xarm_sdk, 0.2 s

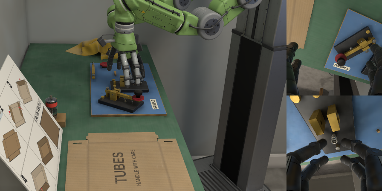R 457 -37 58, -28 20 -94, -56 -83 -1, 24, tips 18 -20 147, 18 20 147, -18 20 146, -18 -20 146. L 608 148 166, 0 0 -100, 0 -100 0, 126, tips 18 74 147, 18 -74 147, -18 -74 147, -18 74 147. Base. Camera 1149 1320 705, -42 -80 -43, -89 45 5
right.set_servo_cartesian([457.4, -37.0, 58.3, -179.6, 20.3, -33.9])
right.set_gripper_position(163)
right.move_thumb(18.4, -20.1, 146.6)
right.move_index(18.4, 20.1, 146.7)
right.move_middle(-18.4, 19.6, 146.3)
right.move_ring(-18.4, -19.6, 146.3)
left.set_servo_cartesian([608.1, 148.5, 166.4, 180.0, 0.1, 0.0])
left.set_gripper_position(850)
left.move_thumb(18.4, 74.0, 146.6)
left.move_index(18.4, -74.1, 146.5)
left.move_middle(-18.4, -74.1, 146.5)
left.move_ring(-18.4, 74.1, 146.5)
base.move(0.0, 0.0, 0.0)

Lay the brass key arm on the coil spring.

right.set_servo_cartesian([463.7, -51.5, 86.5, -179.8, 18.9, -38.5])
right.set_gripper_position(167)
right.move_thumb(18.4, -20.2, 146.6)
right.move_index(18.4, 20.3, 146.7)
right.move_middle(-18.4, 19.4, 146.2)
right.move_ring(-18.4, -19.1, 146.2)
left.set_servo_cartesian([607.9, 148.4, 166.6, 180.0, 0.1, 0.0])
base.move(-0.1, 0.2, 0.0)
